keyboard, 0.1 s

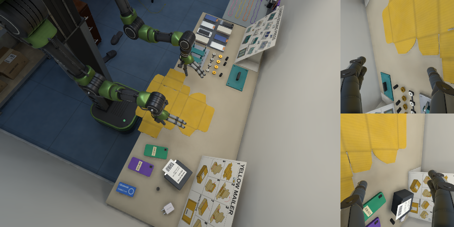R 84 887 277, 65 72 -23, 68 -69 -24, 126, tips 0 -75 145, 12 73 147, -12 73 147. L 222 887 614, 52 72 -46, -54 70 47, 126, tips 0 75 145, 12 -74 147, -12 -74 147. Base. Camera 1887, 7 93 36, 100 -8 0

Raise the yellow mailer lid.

R> a5 f2 w8 k2 q2 L> d1 f1 s1 x4 thumb 0 -10 0 index 0 9 0 middle 0 9 0
